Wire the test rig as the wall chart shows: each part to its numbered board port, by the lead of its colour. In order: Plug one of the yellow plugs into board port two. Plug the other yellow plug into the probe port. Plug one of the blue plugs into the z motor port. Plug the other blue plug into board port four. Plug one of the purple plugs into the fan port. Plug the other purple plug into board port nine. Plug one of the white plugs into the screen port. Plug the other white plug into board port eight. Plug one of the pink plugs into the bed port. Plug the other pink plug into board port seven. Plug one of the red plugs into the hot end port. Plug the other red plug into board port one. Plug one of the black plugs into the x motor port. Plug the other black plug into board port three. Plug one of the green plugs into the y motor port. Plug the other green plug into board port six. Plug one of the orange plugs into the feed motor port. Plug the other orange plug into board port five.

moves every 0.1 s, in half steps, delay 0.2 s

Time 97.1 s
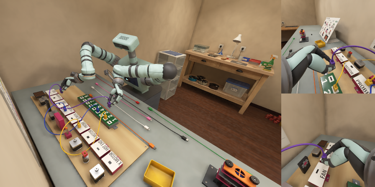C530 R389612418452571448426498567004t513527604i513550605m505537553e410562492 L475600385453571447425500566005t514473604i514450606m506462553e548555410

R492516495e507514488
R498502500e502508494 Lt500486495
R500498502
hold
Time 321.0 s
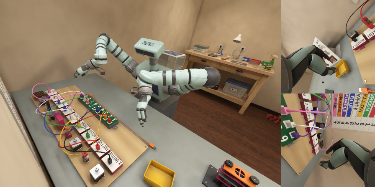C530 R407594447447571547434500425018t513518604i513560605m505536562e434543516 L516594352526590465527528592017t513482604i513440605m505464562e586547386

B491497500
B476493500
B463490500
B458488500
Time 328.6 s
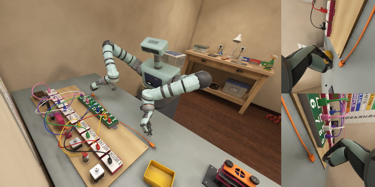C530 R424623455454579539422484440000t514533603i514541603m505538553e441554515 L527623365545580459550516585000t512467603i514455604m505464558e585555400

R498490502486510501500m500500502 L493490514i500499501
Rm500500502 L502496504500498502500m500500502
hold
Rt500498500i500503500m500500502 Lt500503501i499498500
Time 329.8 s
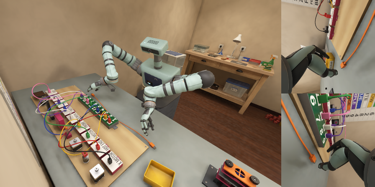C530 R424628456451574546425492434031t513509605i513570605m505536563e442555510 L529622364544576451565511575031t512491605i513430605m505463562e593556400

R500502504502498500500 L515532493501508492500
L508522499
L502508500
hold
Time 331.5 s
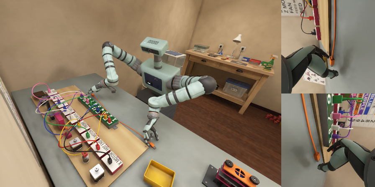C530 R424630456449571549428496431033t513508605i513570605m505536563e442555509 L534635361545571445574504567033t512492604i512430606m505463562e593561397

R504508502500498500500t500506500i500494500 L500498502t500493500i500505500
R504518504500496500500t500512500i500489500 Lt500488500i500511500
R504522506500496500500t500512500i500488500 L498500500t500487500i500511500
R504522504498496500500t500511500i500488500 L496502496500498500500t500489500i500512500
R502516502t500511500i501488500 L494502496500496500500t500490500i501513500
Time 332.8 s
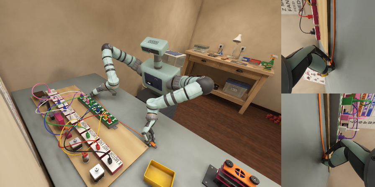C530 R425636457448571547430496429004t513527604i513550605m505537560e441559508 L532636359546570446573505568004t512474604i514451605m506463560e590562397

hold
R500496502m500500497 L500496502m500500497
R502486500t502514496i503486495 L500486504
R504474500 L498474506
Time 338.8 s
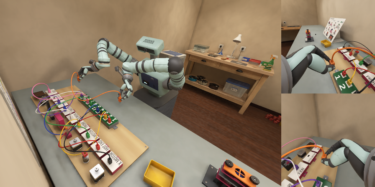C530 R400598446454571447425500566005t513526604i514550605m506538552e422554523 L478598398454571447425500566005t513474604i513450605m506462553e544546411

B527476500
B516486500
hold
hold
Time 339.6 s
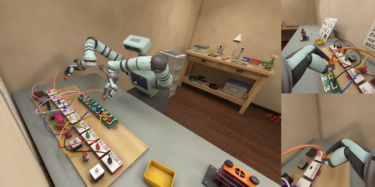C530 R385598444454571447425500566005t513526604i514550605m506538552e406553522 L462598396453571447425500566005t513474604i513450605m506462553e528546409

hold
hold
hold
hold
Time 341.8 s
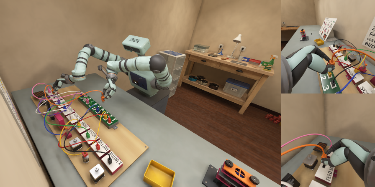C530 R371617429453571448425499566005t514526604i514550605m506538552e406564506 L462598396454571447425500566005t513473604i513450605m506462553e528546409

R498512502496498496500
R498514502
R500514500498498498500
R502510500
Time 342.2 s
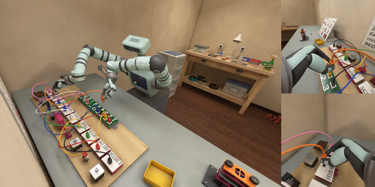C530 R370621429455571446424502565005t514526604i514550605m506538552e405566507 L462598396454571447425500566005t513473604i513450605m506462553e528546409

R502508500502502502500
R502508500
R502504500
R502502502502502502500
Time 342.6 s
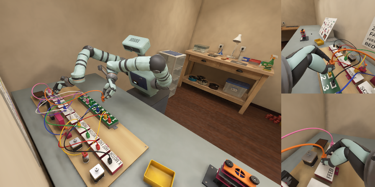C530 R370623429455571446425502566005t515526604i514550605m506538552e404567506 L462598396454571447425500566005t513473604i513450605m506462553e528546409

R502502502
R502500500500500500500
hold
hold
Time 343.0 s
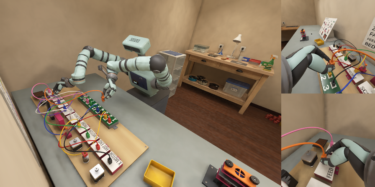C530 R370624429454571447425501566005t515526605i514549605m506538552e405567505 L462598396454571447425500566005t513473604i513450605m506462553e528546409

Rt499514495
R500498500506500494500t500523491i503478490m500500501
R500496500517500485500t502532484i505470482
R500494500523500480500t503533483i506469481
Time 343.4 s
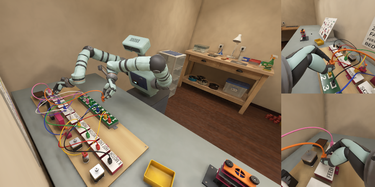C530 R370624429455573448425501566004t515527604i514549605m506538552e405567505 L462598396454571447425500566005t513473604i513450605m506462553e528546409

R500496498526500478500
R500498498526500478500t502532483
R500498498526500478500
R500504500521500483500
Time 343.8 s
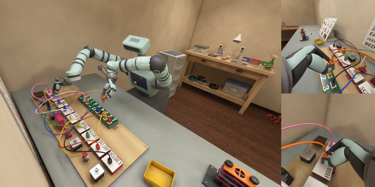C530 R370624429468587463425500566003t515528604i514549605m506538553e407566501 L462598396454571447425500566005t513473604i513450605m506462553e528546409

R502516500511500491500
R502526502
R500528502
R500524500
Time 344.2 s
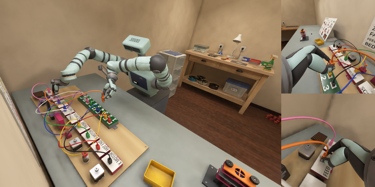C530 R370626429475593472425500566003t515528604i513549605m506538553e409568497 L462598396454571447425500566005t513473604i513450605m506462553e528546409

hold
R500506502
R500498502
R500494502
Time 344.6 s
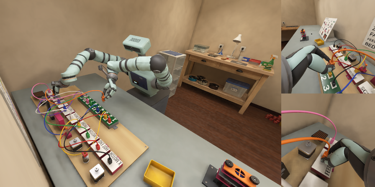C530 R370628429475593472425500566003t515527604i513549605m506538553e409569497 L462598396454571447425500566005t513473604i513450605m506462553e528546409

Lt500486496
hold
hold
hold
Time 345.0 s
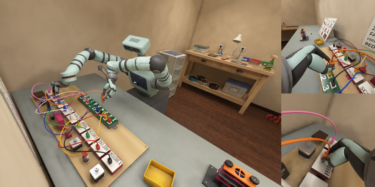C530 R370628428475593472425500566003t514527604i513549605m506538553e409569497 L462598396454571447425500566005t512474604i513450605m506462553e528546409

Rt502532484i507468481
Rt500526489i505474486m500500499
Rt499519493i504480491
R502494502t499515495i503484493
R502492502t498513496i502487495
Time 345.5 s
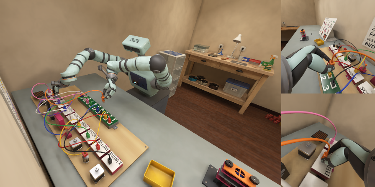C530 R370628428475593472425500566004t514526604i513549605m506538552e409569497 L462598396454571447425500566005t511474604i513450605m506462553e528546409

R502490502t498511497i502489496 Lt503486495
R504486502t499510497i502491497
R504486504t499509498i501492498
Rt500508498i501493498
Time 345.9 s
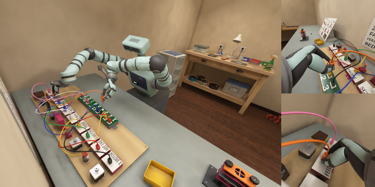C530 R370627428475593472425500566005t512525605i514549605m506538552e409568497 L462598396454571447425500566005t512473604i513450605m506462553e528545409

Rt501507498m500500501
Ri501494498
Rm500500502
Rt500504499i500497499m500500501
Rt500501500i499500500m500500499
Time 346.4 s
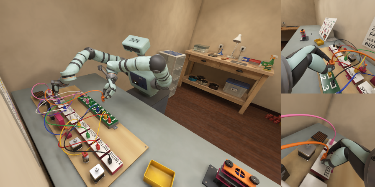C530 R370626429475593472425500566006t512525605i513550605m506537554e409568497 L462598396454571447425500566005t512473604i513450605m506462553e528545409

Rt500499500i500501500
Rt500498500i500502500
Rt500498500i500502500
Rt500497500i500503500
Rt501494500i500508500m500499504
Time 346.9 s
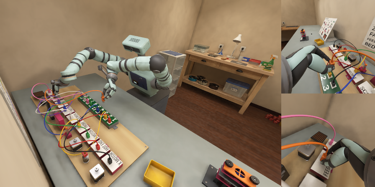C530 R370626429475593472425500566010t511522605i513552606m506537552e409568497 L462598396454571447425500566005t512473604i513450605m506462553e528546409

Rt501496500
Rm500498506
Rm500500505
Rm500500505
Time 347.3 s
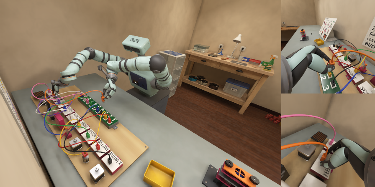C530 R370626429475593472425500566017t512518605i513559605m506536557e409568497 L462598396454571447425500566005t512473604i513450605m506462553e528546409

hold
R504496502m500501502
R506492504
R511482513 L500498504
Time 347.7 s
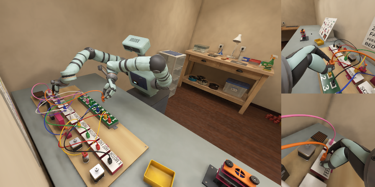C530 R370626429475593472425500566017t512518605i513560605m506536561e409568497 L462598396454571447425500566005t512473604i513450605m506462553e528546409

R522466524 L497500510
R526456534504496502500 L484510527498498500500
R523454542510490503500 L462524554496494500500
R517456547518478501500 L445538571496492502500e410518552
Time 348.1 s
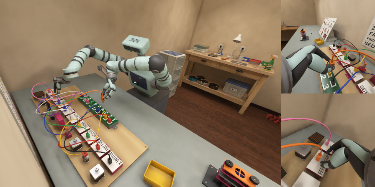C530 R374620433475593473424498565018t512518605i513560605m506537562e409562502 L460600399454571446424500565005t512473604i513450605m506462553e525546411

R507458553528466504500 L439544574496492502500e408526562
R500460556534460506500 L448546555498494500500
R500462556536458506500 L462550522
R505460552536458506500 L478544499500500502500
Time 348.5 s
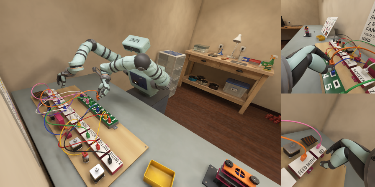C530 R375612445476596485412485544018t512518605i513560605m506537562e409553514 L447609412458569441420502560005t512473604i513450605m506462553e506551423

R505460552536458506500 L491530491
R502460556536458506500e494492562 L496516494e490514501
R502462556536456506500e485506567 L500504498e494502506
R500464556536456504500e483516569 L500498500t503486496
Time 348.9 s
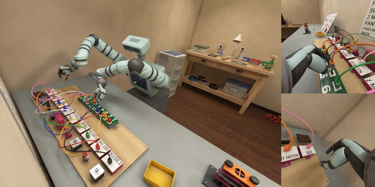C530 R375603458473596503404473507018t512518605i513560605m506537562e409548528 L443617411457569441420502560005t512473604i513450605m506462553e501556424

R502462556536458506500e487520567
R503468548532464506500e490522559
R504474536524472504500e495518544
R503482522516482503500e498508524
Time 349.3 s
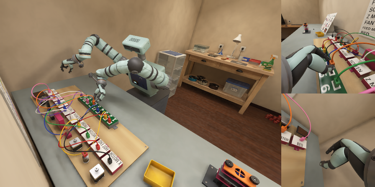C530 R374596470465592517409471470018t512518605i513560605m506537562e406551545 L443618411457569441420502560005t513474604i513450605m506462553e501556424

R503490510
hold
hold
hold
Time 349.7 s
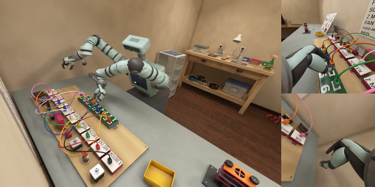C530 R374594473462590520412472460018t512518605i513560605m506537562e406552549 L443618411457569441420502560005t513474604i513450605m506462553e501556424

L502502500498502498500
L504508498496504496500
L504514496496504496500
L502516496496504496500
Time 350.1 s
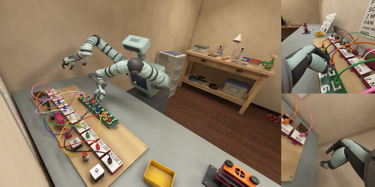C530 R374594473462590520412472461018t512518605i513560605m506537562e406552549 L443619411458569441422505562005t513474604i513450605m506462553e500557424

L502514498
L502510500
L502508500
L504508498502502502500
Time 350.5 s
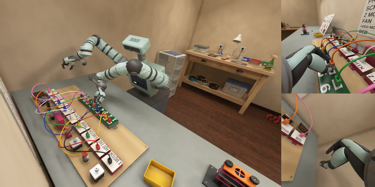C530 R374594473462590520412472461018t512518605i513560605m506537562e406552549 L443622411458569441422507563005t513474604i513450605m506462553e499559424

L504506498502502504500
L502504498502500504500
hold
L502502498502500500500
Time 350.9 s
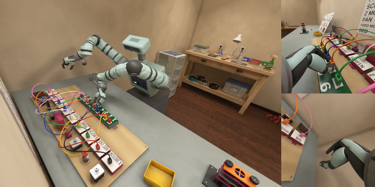C530 R374594473462590520412472461018t512518605i513560605m506537562e406552549 L443624411456568442423504563005t515473604i513450605m506462553e499560423

Lt499486495
L502500500
L500500500502500498500t499483494i503518492
L500498498513500491500t502473488i506528485
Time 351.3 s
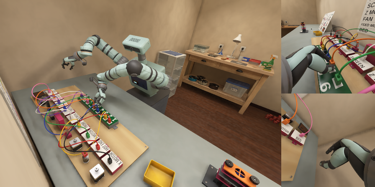C530 R374594473462590520412472461018t512518605i513560605m506537562e406552548 L443624411456569442423504563004t514473604i513450605m506462553e499560423

L500496498523498482500t503468484i507532481
L500496498530498476500t503467483i507532480
L500496498530500476500
L500498496530500478500
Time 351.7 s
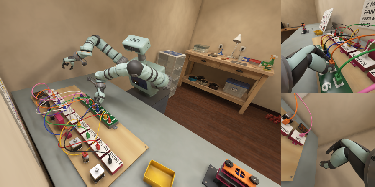C530 R374594473462590520412472461018t512518605i513560605m506537562e406552549 L443624410467583455423504563003t514472604i513451605m506462553e501559421

L500502496528500478500
L502512498519500485500
L502522500
L502524500
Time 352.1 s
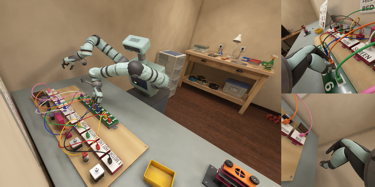C530 R374594473462590520412472461018t512518605i513560605m506537562e406552549 L443625410478592469423503564003t514472604i514451605m506462553e500561421

L502526498
L502520498
hold
L502506498
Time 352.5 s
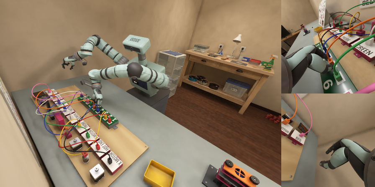C530 R374594474462590520412472461018t512518605i513560605m506537562e406552548 L443628411477592469423503564003t515473604i514451605m506462553e500562420

L504500498
L504500498
hold
hold
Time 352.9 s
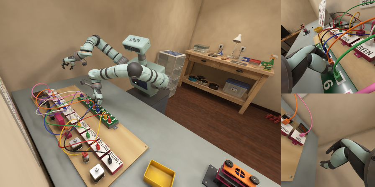C530 R374594473463590520412472461018t512518605i513560605m506537562e406552548 L443627410478593470423503564004t514473604i514451605m506462553e500562420

L504498500t502473488i505527486m500500499
L504496500t501480492i504520491
L504494500t501484494i503517493
L504490500t500487496i502514495
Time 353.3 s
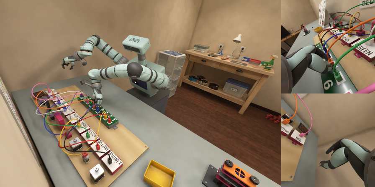C530 R374594473462590520412472461018t512518605i513560605m506537562e406552549 L443627410478593470423503564004t514473604i513451605m506462553e500562420

R504496500 L504488500t500489497i501511496
L504486500t500490497i500510496
Lt501491497i501508497
Lt502491498i501507498
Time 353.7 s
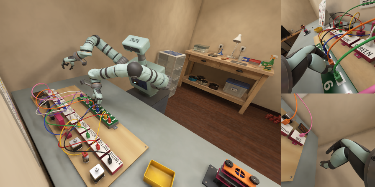C530 R374594473462590520412472461018t512518605i513560605m506537562e406552549 L443627410478593470423503564006t513475605i513451605m506462552e500561420

Lt502492498m500500501
Li501507498
Lt501494499i501505499
Lt500498500i500502500
Lt500501500i500499500m500500499
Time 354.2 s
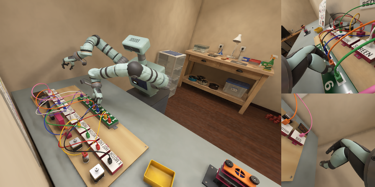C530 R374594473462590520412472461018t512518605i513560605m506537562e406552549 L443626410478593470423503564006t513475605i513450606m506462553e501561420

Lt500501500
Lt500502499i500498499
Lt500502500i500498500
Lt500505500i500493500m500500502
Lt500506500i500492500m500500503
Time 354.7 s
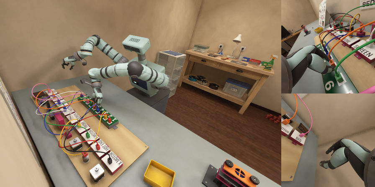C530 R374594473462590520412472461018t512518605i513560605m506537562e406552549 L443626410478593470423503564010t513477605i513448605m506462552e501561420

Lt500504500m500501507
Lt500501500m500502506
Li499496500m499501506
hold
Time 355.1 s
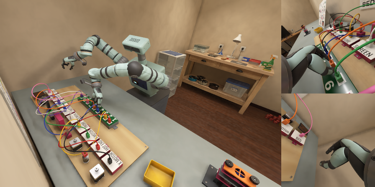C530 R374594473462590520412472461018t512518605i513560605m506537562e406552549 L443626411478593470423503564017t513482605i513443605m506463557e500561421

Li499496500m500500502
L506496500i499495500m500499501
L508490505m500499501
L515478515
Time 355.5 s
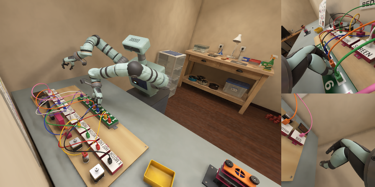C530 R374594473462590520412472461018t512518605i513560605m506537562e406552548 L443625411478593470423503564016t513482605i513442605m505464562e501560421

R506494502498502500500 L524464524i500499501
R514492505492510499500e496504494 L539456523i501502500
R522490505484520497500e495506490 L551450511
R532486506476530494500e499500488 L569448487i500502500
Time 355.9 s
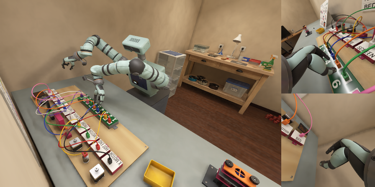C530 R375594473464591519411472464018t512518605i513560605m506537562e406553549 L448619415478593470423503564019t513482605i513438606m505463562e504554421

R540484509470538494500 L584448466
R545482509466542494500 L593448454502500500500e591466454
R545482511466542494500 L596448450
R543484511468542494500 L596448450500500500500
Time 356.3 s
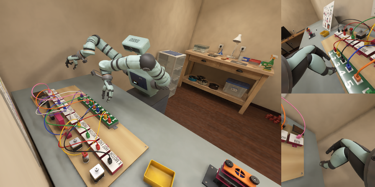C530 R383591475472596507404472496018t512518605i513560605m506537562e407551547 L465608409477593470423502564018t513482605i513439606m505463562e522545413

R541486513468542494500 L596448450
R541484511466542494500 L596448450500500500500
R543482511466542494500 L596450450e611500483
R545484511468540492500 L594448450500500498500e609516481
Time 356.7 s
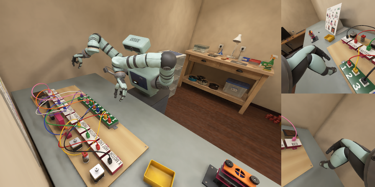C530 R392589477476597490408481533018t512518605i513560605m506537562e408548546 L485597398476592471424500565018t513482605i513439606m505463562e547539409

R543486511468540492500 L591450452500500498500e603522487
R534486508474532494500 L575460461500500500500
R524490508482522497500 L552472473
R512496505492512497500 L527484488500500498500
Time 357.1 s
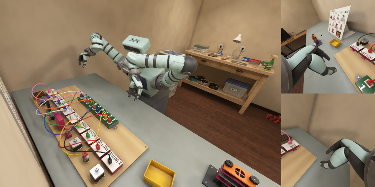C530 R401586478476594474421497561018t512518605i513560605m506537562e409548546 L504587389475593472425499566018t513482605i513439606m505463562e570543407

L508492497
R500498502500500500500
hold
hold
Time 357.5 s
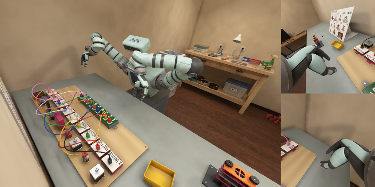C530 R402586479476593472424500565018t512518605i513560605m506537562e409547546 L508585387476593472425500566018t513482605i513439606m505463562e574544408

R502496502
L502496502
L502496502
L502496502
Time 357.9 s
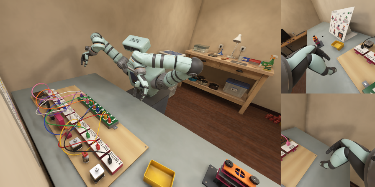C530 R402585479476593472424500565018t512518605i513560605m506537562e409547546 L508585387476593472425500566018t513482605i513439606m505463562e574543408

hold
hold
hold
hold
